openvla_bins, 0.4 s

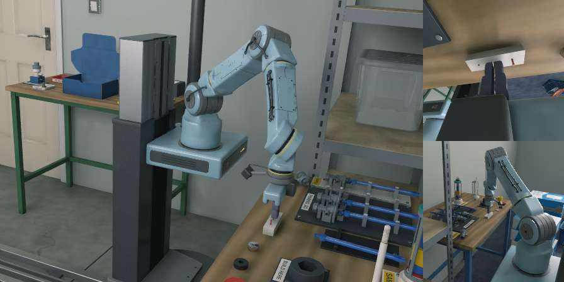R 165 183 1178, -7 95 32, -36 27 -89, 3. Base. Camera 566, 7 -95 -31

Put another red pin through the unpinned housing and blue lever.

131 111 124 128 128 128 1 128 128 128
